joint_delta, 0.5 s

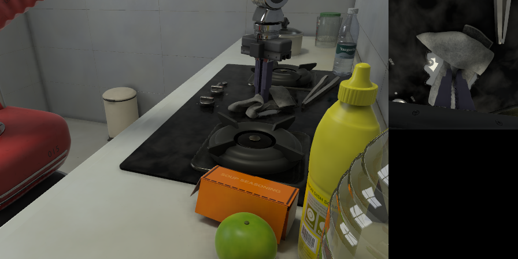R joints -37 55 57 0 69 -23, 606 448 27, 0 0 -100, 87 -49 0, 7. Camera 727 -397 342, -32 84 -44, 94 35 -2

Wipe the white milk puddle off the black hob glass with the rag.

R474513487500499526498
